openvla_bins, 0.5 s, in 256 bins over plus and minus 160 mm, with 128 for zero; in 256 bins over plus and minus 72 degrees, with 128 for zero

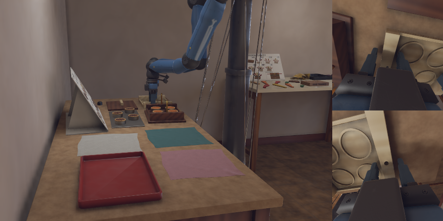R -82 -99 2160, -1 97 24, -21 -24 95, 48. L -86 -49 1957, -1 97 24, -22 -23 95, 48. Base. Camera 460, 1 -97 -24

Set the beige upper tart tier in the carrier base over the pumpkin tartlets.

128 131 129 128 128 128 130 128 132 129 128 128 128 131 128 128 128
